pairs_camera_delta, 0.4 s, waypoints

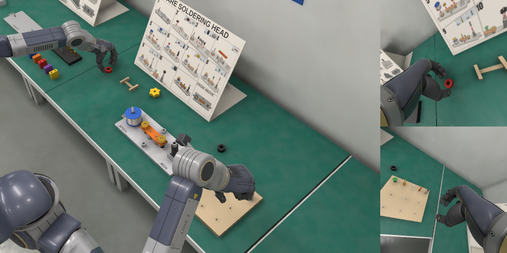R 101 167 1066, 0 67 75, 88 -36 32, 29, tips 15 24 125, 24 69 125, 6 69 125, -10 40 66, -21 39 59. L -314 -233 1648, 0 67 74, -54 63 -56, 36, tips 15 -22 125, 24 -72 125, 7 -72 126, -10 -40 66, -21 -39 60. Base. Camera 1097, 0 -67 -74

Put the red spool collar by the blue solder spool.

R: position x=+0 y=+0 z=+0 grip=+1 thumb thumb_x=+0 thumb_y=+0 thumb_z=+0 index index_x=+0 index_y=+0 index_z=+0 middle middle_x=+0 middle_y=+0 middle_z=+0 ring ring_x=+0 ring_y=+1 ring_z=-1 little little_x=+0 little_y=+0 little_z=+0 | L: position x=+1 y=+11 z=+11 grip=-1 thumb thumb_x=+0 thumb_y=+0 thumb_z=+0 middle middle_x=+0 middle_y=+0 middle_z=+0 ring ring_x=+0 ring_y=+0 ring_z=+0 little little_x=+0 little_y=+0 little_z=+0 | base forward=+0 left=+0 turn_left=+0.0
